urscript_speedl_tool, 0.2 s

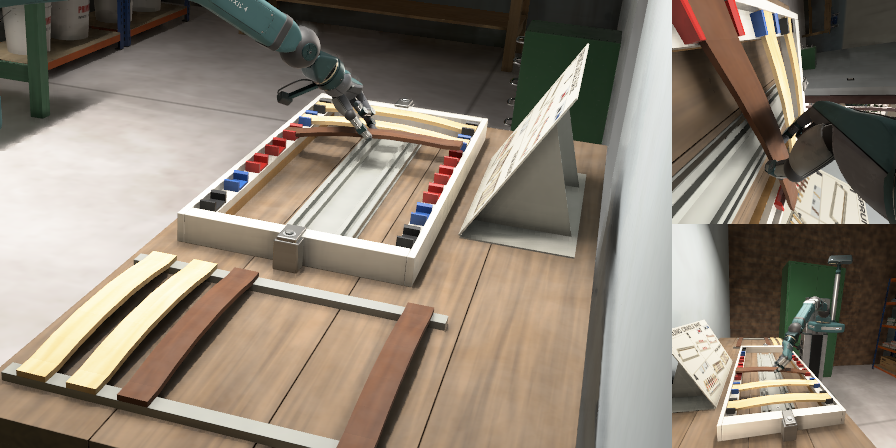R 108 576 1778, 60 78 -19, 29 1 96, 20, tips 16 22 124, 16 69 125, 6 45 63. Base. Camera 649, 3 40 92, 100 -7 0

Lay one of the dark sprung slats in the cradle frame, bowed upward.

speedl(in_tool([0.030, -0.002, 0.038, 0.00, 0.00, 0.00]), a=5)
rq_move(242)
set_thumb([0.000, 0.000, 0.000])
set_index([0.000, 0.000, 0.000])
set_middle([0.000, 0.000, 0.000])
set_base([0.000, 0.000, 0.00])
